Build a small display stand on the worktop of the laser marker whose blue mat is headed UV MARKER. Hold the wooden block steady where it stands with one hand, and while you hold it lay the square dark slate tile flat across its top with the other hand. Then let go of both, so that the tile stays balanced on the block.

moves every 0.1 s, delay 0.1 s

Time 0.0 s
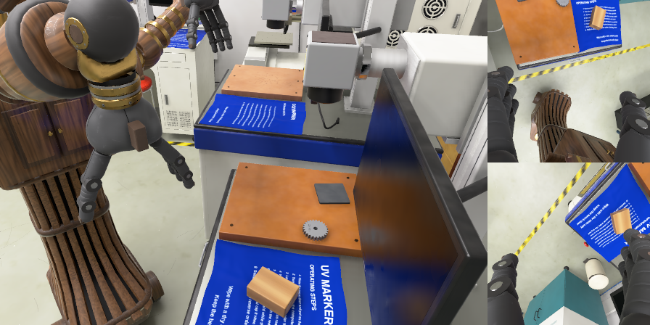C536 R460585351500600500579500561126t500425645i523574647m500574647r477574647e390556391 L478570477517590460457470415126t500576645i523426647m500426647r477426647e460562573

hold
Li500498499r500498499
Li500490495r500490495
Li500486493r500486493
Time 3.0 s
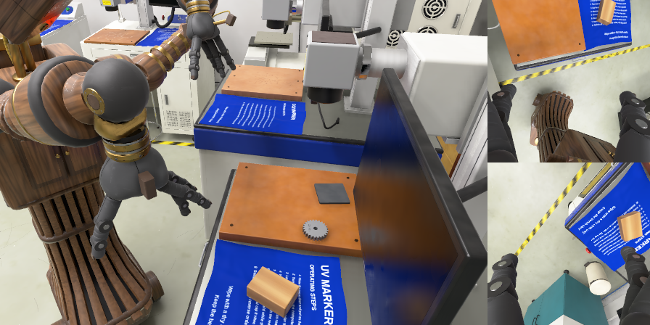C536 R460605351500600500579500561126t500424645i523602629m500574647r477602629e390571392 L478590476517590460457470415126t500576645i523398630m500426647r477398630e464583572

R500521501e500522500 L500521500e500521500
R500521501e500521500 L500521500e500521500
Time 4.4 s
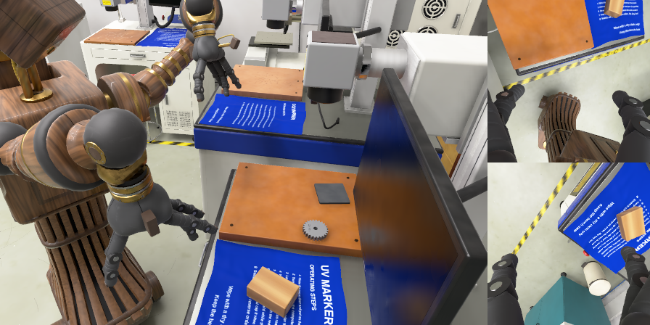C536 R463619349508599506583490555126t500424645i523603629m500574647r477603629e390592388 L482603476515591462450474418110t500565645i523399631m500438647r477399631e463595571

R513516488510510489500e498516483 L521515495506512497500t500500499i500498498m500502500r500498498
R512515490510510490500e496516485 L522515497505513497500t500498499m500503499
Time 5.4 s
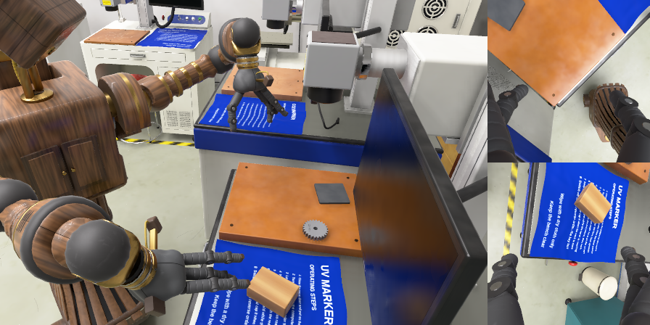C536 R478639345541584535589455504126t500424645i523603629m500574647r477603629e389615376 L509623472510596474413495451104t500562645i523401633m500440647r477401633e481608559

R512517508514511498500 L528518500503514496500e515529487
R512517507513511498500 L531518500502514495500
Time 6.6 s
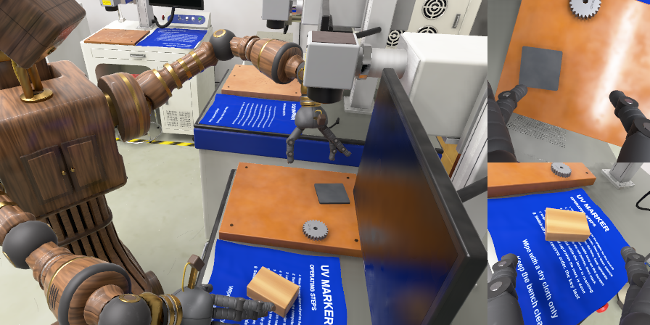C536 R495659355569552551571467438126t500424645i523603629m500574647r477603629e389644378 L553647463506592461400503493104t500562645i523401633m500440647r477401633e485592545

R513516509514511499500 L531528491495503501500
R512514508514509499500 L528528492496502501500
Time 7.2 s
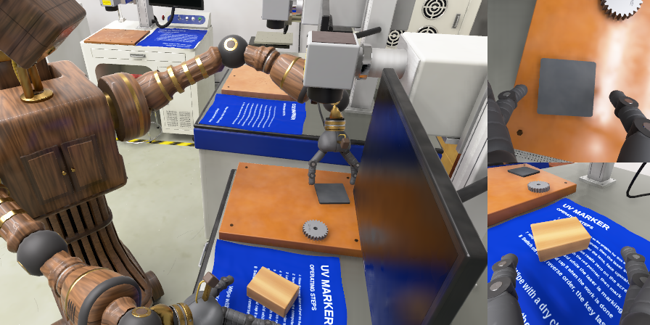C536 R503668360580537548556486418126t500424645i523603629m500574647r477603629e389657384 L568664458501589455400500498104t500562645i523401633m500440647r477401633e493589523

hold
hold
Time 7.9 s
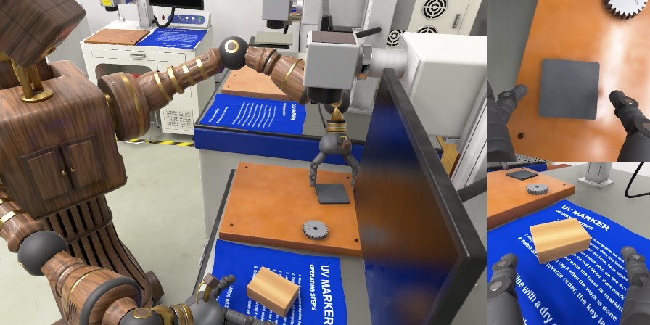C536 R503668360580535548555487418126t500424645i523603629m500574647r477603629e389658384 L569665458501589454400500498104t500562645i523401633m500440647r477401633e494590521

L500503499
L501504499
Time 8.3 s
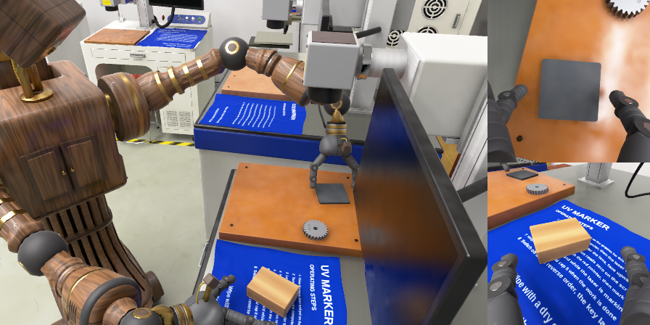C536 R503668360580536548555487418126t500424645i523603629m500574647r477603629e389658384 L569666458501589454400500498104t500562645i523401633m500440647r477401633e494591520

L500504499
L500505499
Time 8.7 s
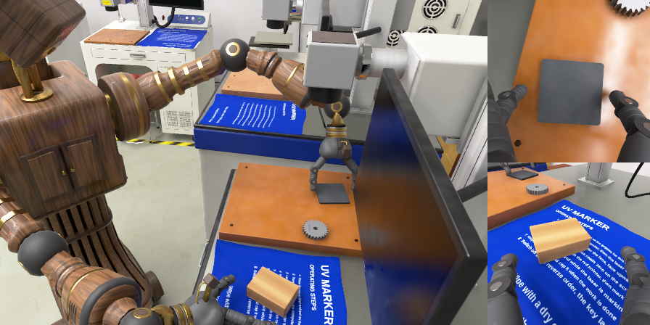C536 R503668360580536548555487418126t500424645i523603629m500574647r477603629e389658384 L569668457501589454400500498104t500562645i523401633m500440647r477401633e495591519

L500504500
L500504500
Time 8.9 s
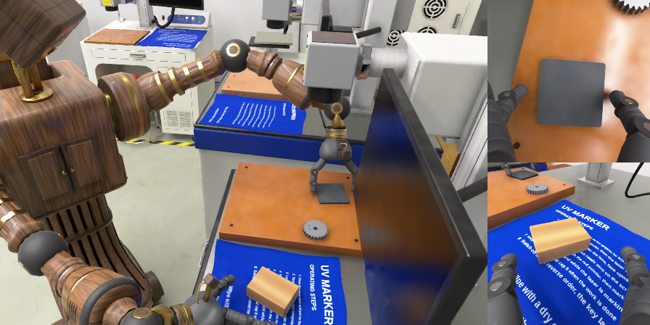C536 R503668360580536548555487418126t500424645i523603629m500574647r477603629e389658384 L569669457501589455400500499104t500562645i523401633m500440647r477401633e495591518

L500504500
L500505500
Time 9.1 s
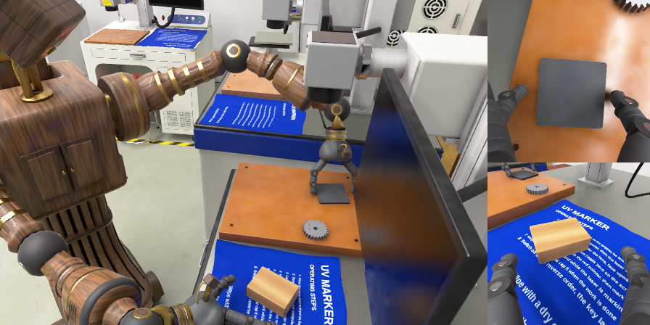C536 R503668360580536548555487418126t500424645i523603629m500574647r477603629e389658384 L569671457501589455400500498104t500562645i523401633m500440647r477401633e495592518

L500505500
L499499500
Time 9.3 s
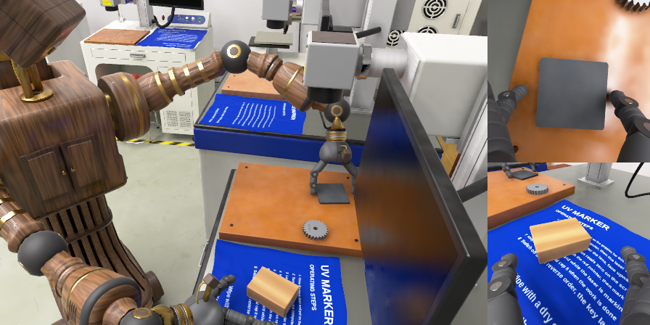C536 R503668360580536548555487418126t500424645i523603629m500574647r477603629e389658384 L569671457501589455400500498104t500562645i523401633m500440647r477401633e495592518

hold
hold
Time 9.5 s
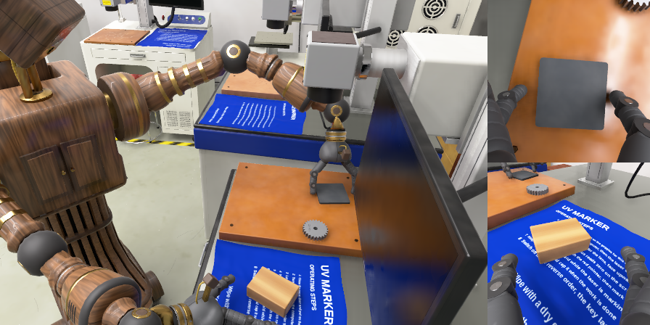C536 R503668360580535548555487418126t500424645i523603629m500574647r477603629e389658384 L569671457501589455400500498105t500562645i523401633m500439647r477401633e495592518

hold
hold
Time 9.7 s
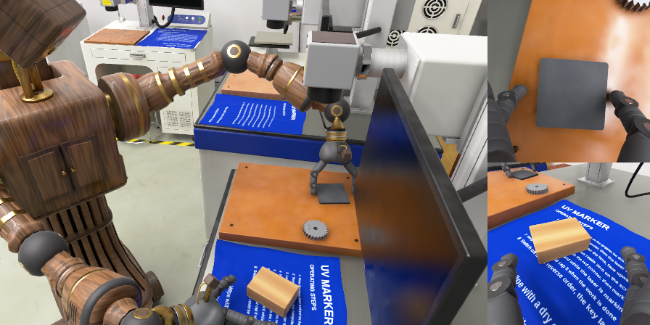C536 R503668360580536548555487418126t500424645i523603629m500574647r477603629e389658384 L569671457501589455400500498105t500562645i523401633m500439647r477401633e495592518

hold
R503503503 Lt500493500i500496497m500507500r500496496
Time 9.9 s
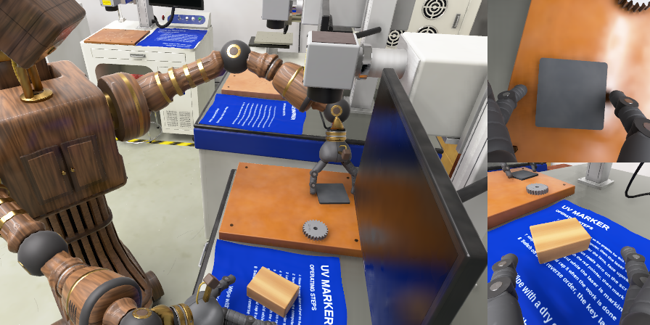C536 R503668360580536548555487418126t500424645i523603629m500574647r477603629e389658384 L569671457501589455400500498105t500562645i523401633m500439647r477401633e495592518

R507507507 Lt500488500m500511500
R510511511501500499500 L500499501m500511500
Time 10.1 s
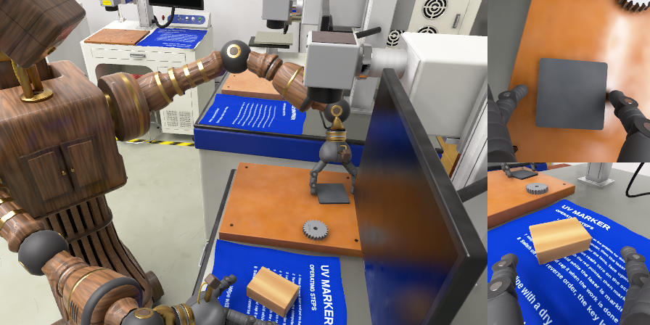C536 R504669361580536548555487418126t500424645i523603629m500574647r477603629e389658385 L569671457501589455400500498099t500559645i523400631m500443647r477401633e495592518

R513514514 Lt500492500m500511500
R515514515 Lt500507500m500511495
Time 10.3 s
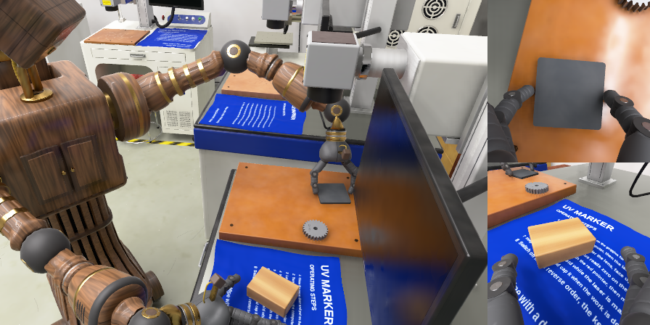C536 R507672363581534548555487417126t500424645i523603629m500574647r477603629e390657386 L569671457501589455400500498086t500553645i523398630m500450647r477401633e495592518

R515511514 Lt500506500m500506497
R513508513 Lt500499501i500502502m500505501r500497498
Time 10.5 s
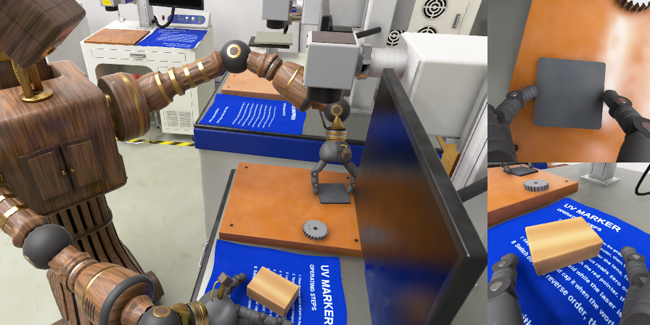C536 R510675367581534548555487417126t500424645i523603629m500574647r477603629e392655387 L569671457501589455400500498082t500555645i523398629m500455645r477401633e495592518

R511505511500501500500 Lt500489500i500504503m500510502r500499499
R508502507 Lt500487500i500505504m500512501r500501501
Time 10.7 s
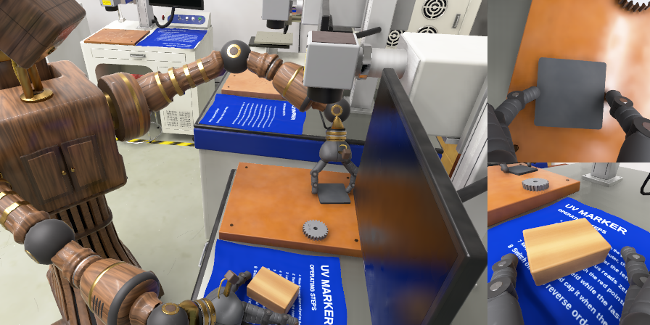C536 R513677370581534548555487417126t500424645i523603629m500574647r477603629e393652387 L569671457501589455400500498082t500556646i523398630m500457645r477400632e495592518

R505501505 Li500505504r500503502
L499502499500500500500t500494499i500506504m500508498r500504503
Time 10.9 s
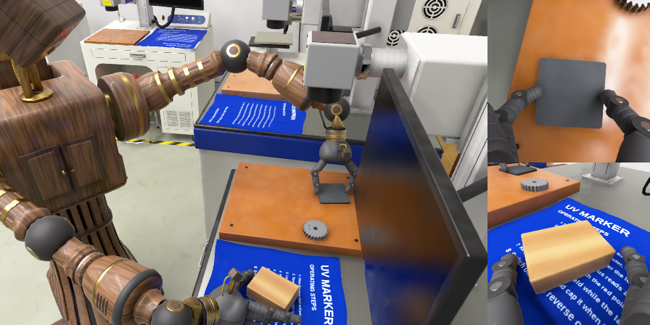C536 R514677371581534548554487417126t500424645i523603629m500574647r477603629e394650388 L570670457501589455400500498073t500550646i523402633m500459646r477401632e495592518

Lt500495500i500506504m500509498
Lt500494500i500505504m500511497r500505503
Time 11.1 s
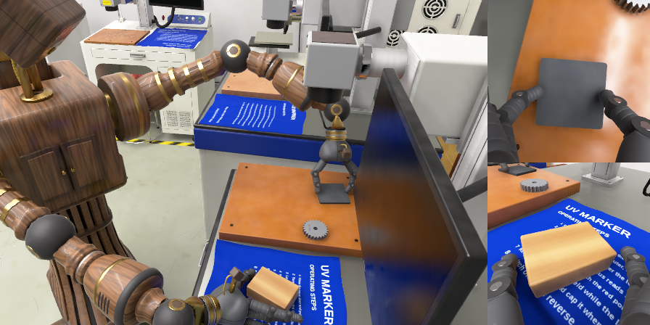C536 R515677371581534548554487417126t500424645i523603629m500574647r477603629e395649388 L569670457501589455400500498070t500548645i523405635m500460645r477404634e495592518

Rt500504500m500496500 Lt500493500i500504503m500512496r500505504
Rt500512500m500488500 Lt500491500i500504503m500513495r500506504
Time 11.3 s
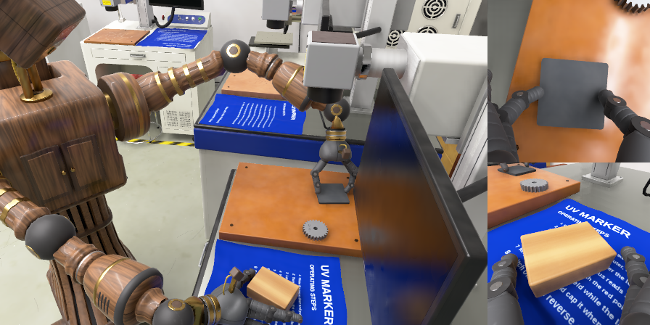C536 R515677371581534548554487417126t500425645i523603629m500574647r477603629e395649388 L569671457501589455400500498067t500547645i523408637m500462645r477406636e495592518

Lt500490499m500513494r500505503
Rt500510499m500490499 Lt500489499i500503502m500515494r500503502
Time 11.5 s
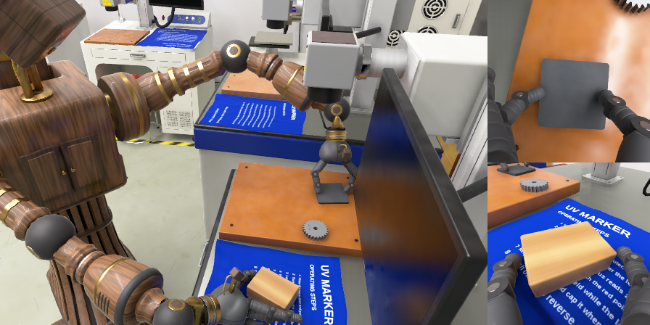C536 R515677371581534548554487417117t500431646i523603629m500566647r477603629e395649388 L569671457501589455400500498067t500547645i523410639m500462643r477409638e495592518

Rt500500501i500500501m500498501r500500501 Lt500488499i500503502m500516494r500504502
Rt500501501i500497503m500495502r500497503 Lt500487499i500503502m500518494r500504502
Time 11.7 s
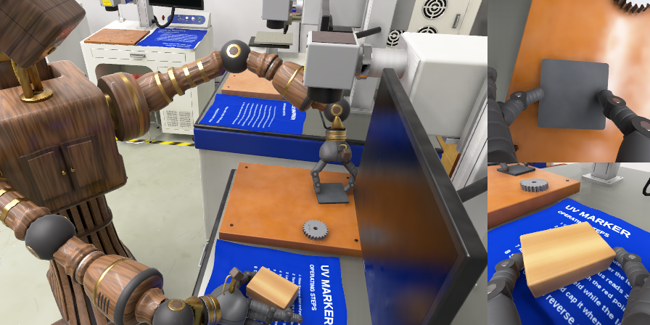C536 R515677371581534548554487417108t500436645i523603629m500562646r477603629e395649388 L569671457501589455400500498067t500547645i523411640m500462642r477411639e495592518

Ri500494505r500494505 Lt500486499i500503501m500519493r500505503
Rt500505501i500494505m500492501r500494505 Lt500484499i500502501m500520493r500505503
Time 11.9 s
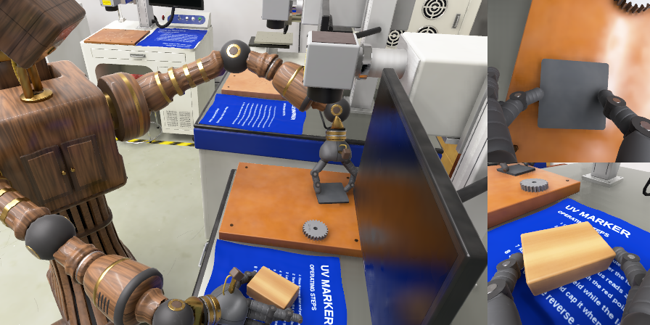C536 R515677371581534548554487417109t500435646i523602630m500561648r477602630e395649388 L569671457501589455400500498068t500547645i523413641m500462641r477413640e495592518

Ri500494505r500494505 Li500503501m500522493r500506503
Rt500505500i500494505m500494500r500494505 Lt500483498i500505502m500523493
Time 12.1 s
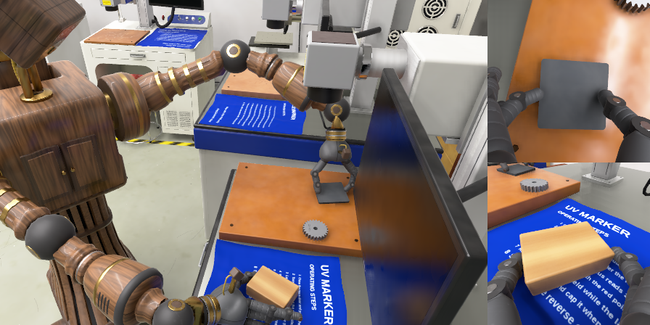C536 R515677371581534548554487417106t500435646i523598633m500559648r477598633e395649388 L569671457501589455400500498068t500547645i523415642m500462641r477414641e495592518

Rt500506500i500493505m500494500r500493505 L500501500
Ri500493505r500493505 L500500500i500505502r500506503
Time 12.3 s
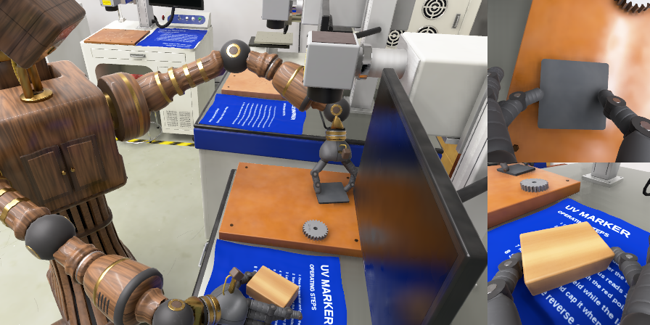C536 R515677371581534548554487417105t500436646i523594636m500558648r477594636e395649388 L569671457501589455400500498068t500547645i523418643m500462641r477416642e495592518

Rt500507501i500494504m500493501r500494504
Ri500494503m500493501r500494503
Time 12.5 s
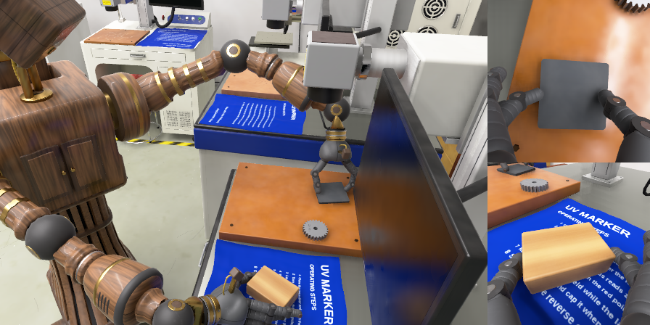C536 R515677371581534548554487417103t500437646i523591638m500558647r477591638e395649388 L569670457501589455400500498068t500547645i523420644m500462641r477416642e495592518

Rt500506500i500496502m500493500r500496502 L499499500
Ri500497502r500497502
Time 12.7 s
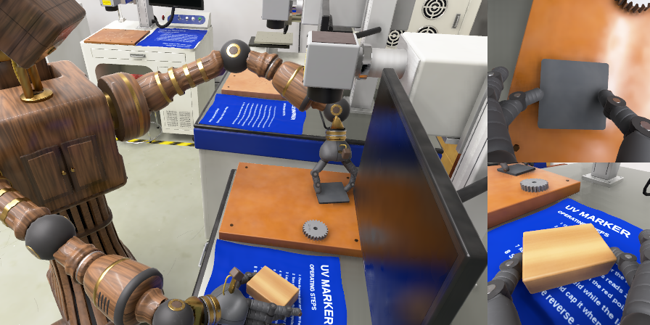C536 R515677371581534548554487417101t500438646i523586641m500557647r477586641e395649388 L569670457501589455400501498068t500547645i523421644m500462641r477417642e495592518

Rt500506500i500496502m500493500r500496502 L500499501
Rt500505501i500498501m500495501r500498501 L500498501
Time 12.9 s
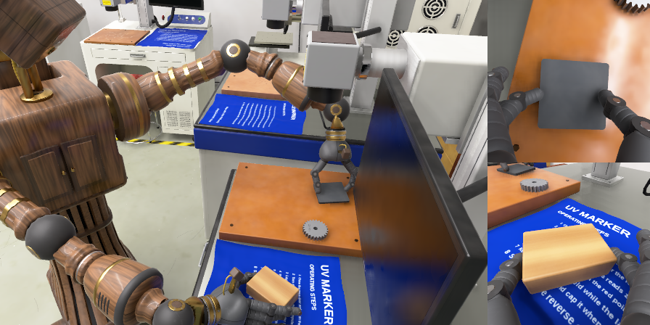C536 R515677371581534548554487417100t500438645i523585642m500557647r477585642e395649388 L569670457501589455400501498068t500547645i523422644m500462641r477418643e495592518

Rt500503501i500501499m500496501r500501499
Rt500502501i500506497m500497501r500506497 L499497500i500501501m500522494r500504502
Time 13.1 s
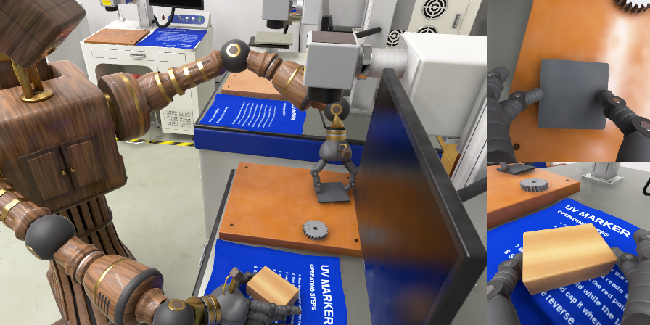C536 R515677371581534548554487417101t500439645i523583643m500557647r477583643e395649388 L569670457501589455400501498068t500547645i523422644m500462641r477419643e495592518

Rt500505501m500493501 L499494500
Rt500506501i500501499m500492501r500501499 L500492500
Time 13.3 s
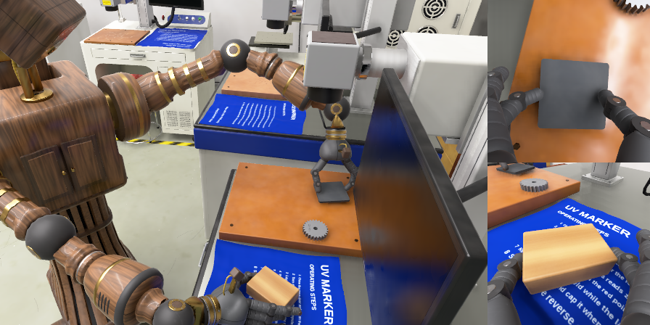C536 R515677371581534548554487417102t500438645i523587641m500557647r477587641e395649388 L569670457501589455400500498068t500547645i523422645m500462641r477421644e495592518

L500490500
Ri500498501m500492501r500498501 L499489500
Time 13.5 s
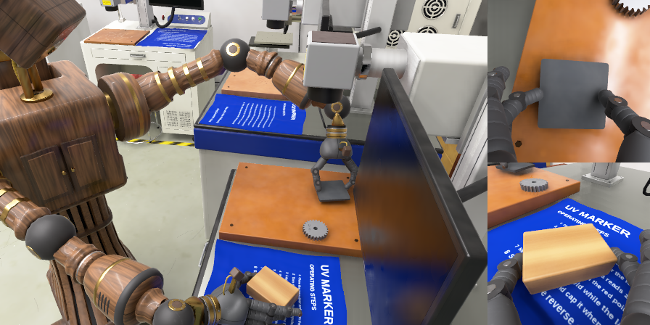C536 R515677371581534548554487417101t500438645i523587640m500557647r477587640e395649388 L569668457501589455400500498068t500547645i523422645m500461641r477422645e495591518

Ri500497502r500497502 L499489500
Ri500496502r500496502
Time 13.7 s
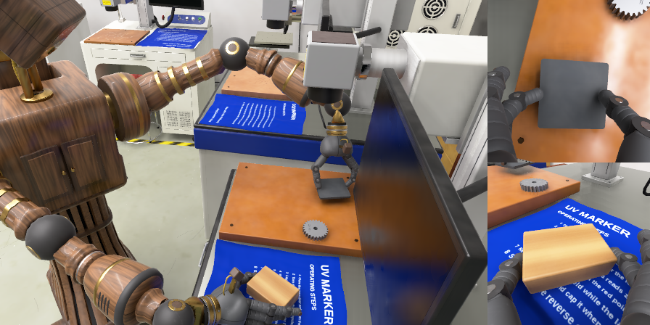C536 R515677371581534548554487417101t500438646i523586641m500557647r477586641e395649388 L569666457501589455400500498069t500548645i523422645m500461641r477422645e494590519

L500497500
Rt500503500i500500499m500495501r500500499
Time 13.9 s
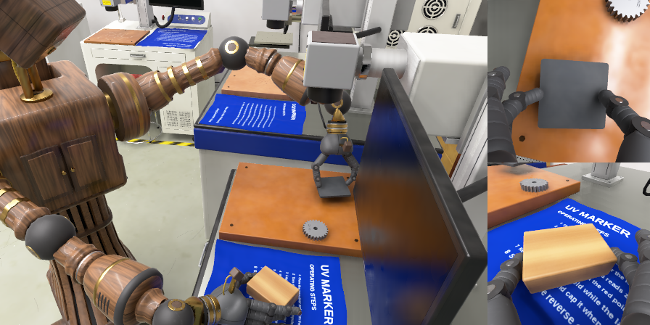C536 R515677371581534548554487417100t500439646i523583642m500557647r477583642e395649388 L569665457501589455400500498069t500548645i523422645m500461641r477422645e494590519

Rt500502500i500505498m500497500r500505498
Ri500508496m500498500r500508496
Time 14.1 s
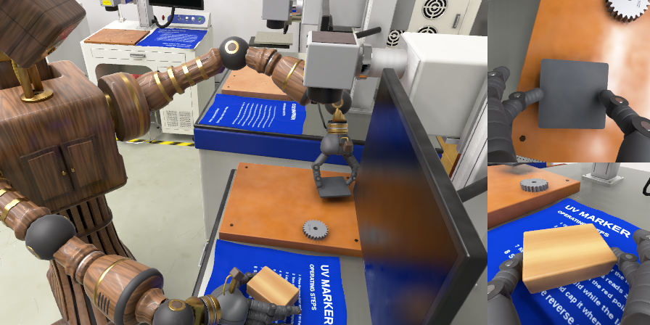C536 R515677371581534548554487417101t500439645i523583642m500557647r477583642e395649388 L569665457501589455400500498069t500548645i523422645m500461641r477422645e494590519

Rt500505501m500493501
Ri500499500m500492501r500499500
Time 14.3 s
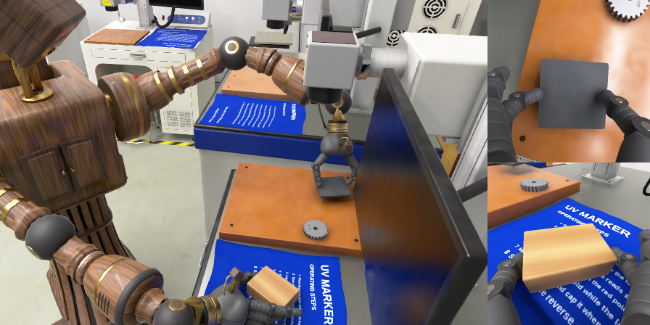C536 R515677371581534548554487417101t500439645i523589640m500557647r477589640e395649388 L569665457501589455400500498069t500548645i523422645m500461641r477422645e494590519

hold
Rt500506501i500496502r500496502 Lm500522495
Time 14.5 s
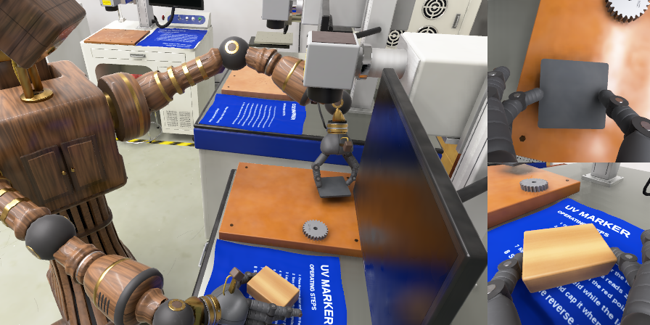C536 R515677371581534548554487417100t500439645i523588640m500556647r477588640e395649388 L569665457501589455400500498069t500548645i523422645m500461641r477422645e494590519

R500499500i500496502r500496502
Rt500505500
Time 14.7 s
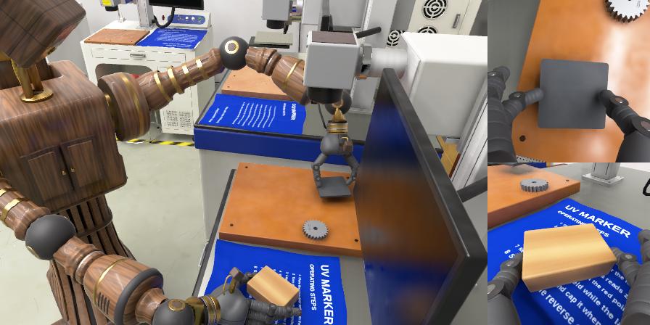C536 R515677371581534548554487417100t500439646i523586641m500556647r477586641e395649388 L569665457501589455400500498069t500548645i523422645m500461641r477422645e494590519

Rt500503500i500500501m500496501r500500501
Rt500502500i500504498m500498500r500504498 L497498500
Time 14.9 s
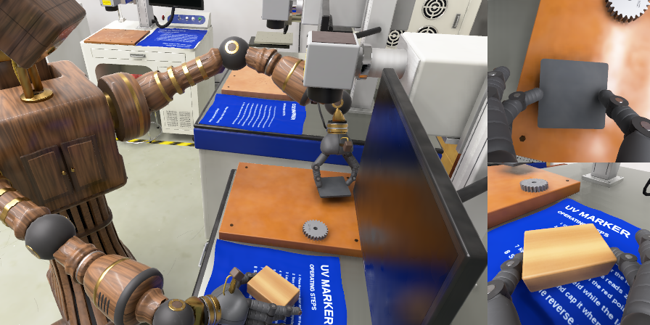C536 R515677371581534548554487417100t500439645i523584642m500556647r477584642e395648387 L569665457501589455400500498069t500547645i523422645m500461641r477422645e494590519

Rt500501500i500507496r500507496 L492496499500501500500
Rt500502500i500507495m500496500r500507495 L485492498501503500500
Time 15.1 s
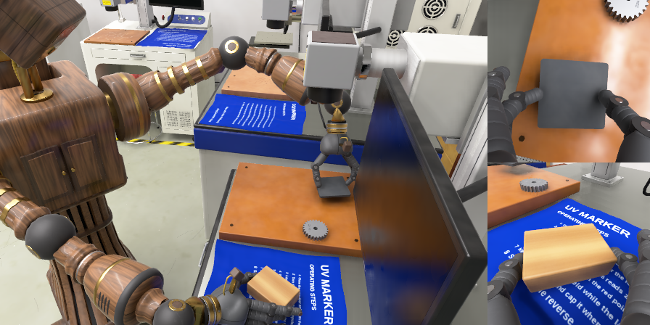C536 R515677371581534548554487417101t500439645i523587641m500557647r477587641e395648387 L569664457501589455400500499069t500547645i523422645m500461641r477422645e494590519

Rt500505501i500504497m500492501r500504497 L477488497502504500500
Rt500506501i500498501m500491501r500498501 L471484498502504499500
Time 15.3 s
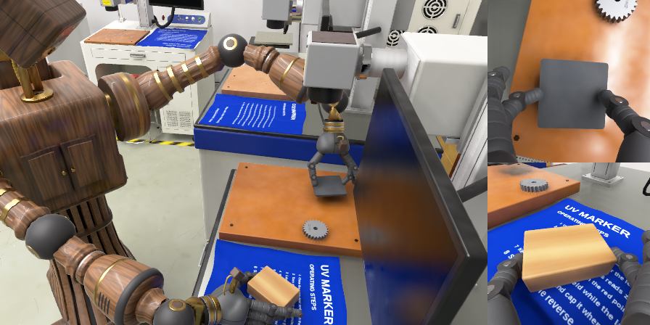C536 R515677371581534548554487417101t500439645i523591638m500557647r477591638e395648387 L565663456500590456400500501069t500547645i523422645m500461641r477422645e493589522

Ri500494503r500494503 L469482502501504498500
Ri500494504m500494501r500494504 L471482506499505497500
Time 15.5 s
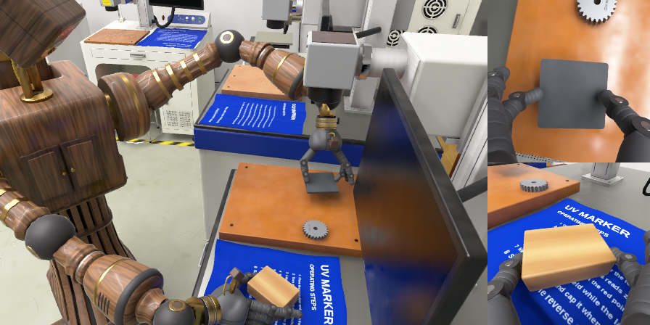C536 R515677371581534548554487417099t500439645i523590638m500556647r477590638e395648387 L558659456500590457400502504069t500547645i523422645m500461641r477422645e491587528

R500499501t500504500i500498502m500496500r500498502 L473483509498505498500
Rt500502500i500502499m500498500r500502499 L477487508498504499500
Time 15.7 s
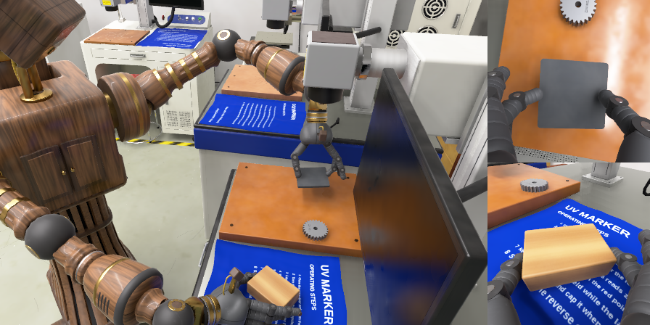C536 R515677371581534548554487417099t500439645i523587641m500556647r477587641e395648387 L552655458501590456400505508069t500547645i523422645m500461641r477422645e488589537

Rt500501500i500505497m500498500r500505497 L483491505499503499500
Ri500507495m500498500r500507495 L490495503499502500500
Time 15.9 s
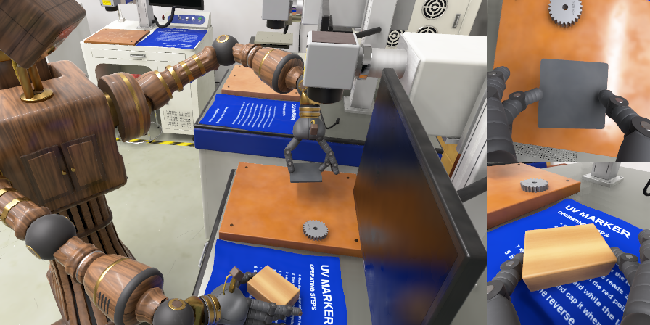C536 R515677371581534548554487417100t500439645i523588640m500557647r477588640e395649388 L547653459500589455401506510069t500547645i523422645m500461641r477422645e487596545

Ri500507495m500499500r500507495
Rt500501500i500506495r500506495 L498499501
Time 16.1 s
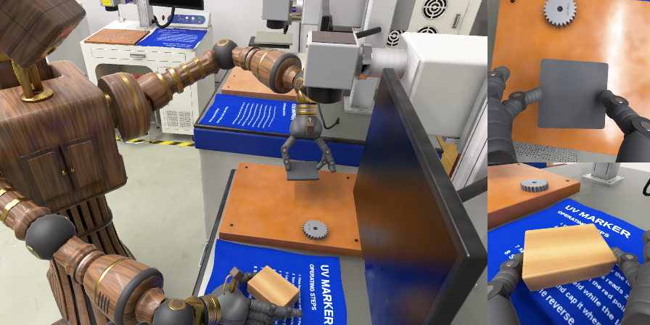C536 R515677371581534548554487417100t500439645i523592637m500557647r477592637e395649388 L546652460500589454401506511069t500547645i523422645m500461641r477422645e486601549

Ri500505496r500505496
Ri500504497r500504497 L499499500
